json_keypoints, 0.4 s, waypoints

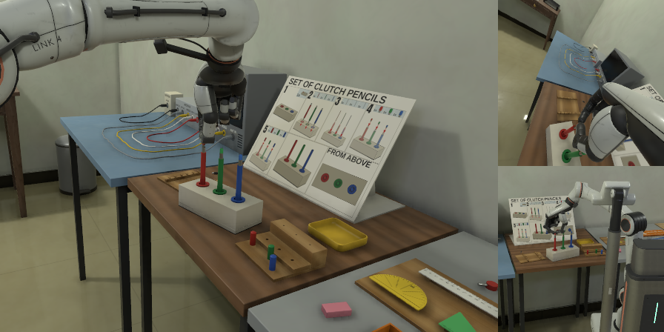R 464 376 148, -1 0 -100, 20 98 0, 0, tips 24 55 154, 26 76 157, 9 64 90, -15 61 80, -31 59 73. Camera 249 -454 388, 34 89 -32, 94 -34 6
{"arm": {"points": [465.3, 376.0, 268.4, 461.6, 366.1, 148.4, 465.5, 385.7, 148.3], "thumb": [24.3, 55.0, 154.3], "index": [26.3, 76.2, 156.6], "middle": [9.4, 63.9, 89.7], "ring": [-14.7, 60.7, 80.1], "little": [-31.5, 59.4, 72.7]}}

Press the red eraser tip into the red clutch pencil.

{"arm": {"points": [465.8, 376.4, 271.1, 462.1, 366.3, 151.2, 466.0, 385.9, 151.1], "thumb": [25.3, 59.4, 152.4], "index": [27.3, 72.6, 154.8], "middle": [9.3, 63.9, 89.0], "ring": [-14.6, 61.6, 79.2], "little": [-30.9, 59.5, 72.5]}}
